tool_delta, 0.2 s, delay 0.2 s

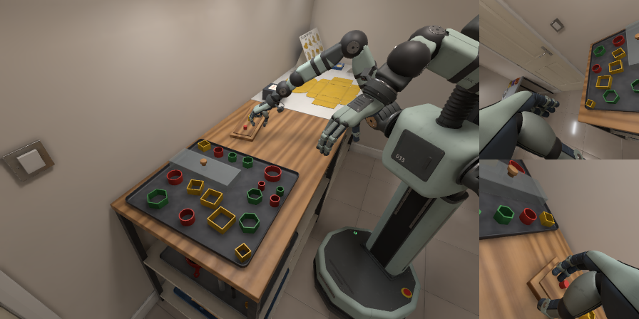R 90 592 1002, 0 100 1, -98 -1 21, 38, tips 13 14 105, 20 64 105, 5 65 106, -9 34 55. L 229 323 463, 0 100 0, 94 0 35, 81, tips 13 10 103, 18 -89 104, 3 -89 105, -11 -90 102. Base. Camera 1547, 0 63 78, 100 0 0

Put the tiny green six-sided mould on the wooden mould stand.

R594461500500501491501t500500500i500500500m500500500r500500500 L500500500 B500500500
